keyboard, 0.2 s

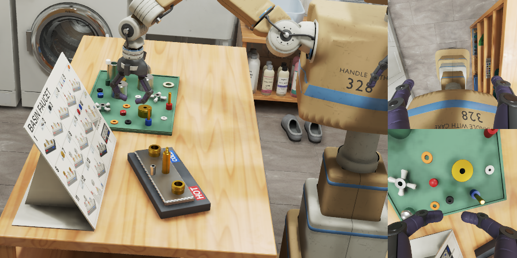R -120 870 1708, 0 100 0, 93 0 -36, 26, tips 0 -22 130, 0 21 131. L 553 624 1413, 0 100 0, -100 0 8, 126, tips 0 75 146, 0 -74 147. Base. Camera 1810, 4 48 87, 100 -8 0

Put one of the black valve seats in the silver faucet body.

R> d1 f18 s1 e2
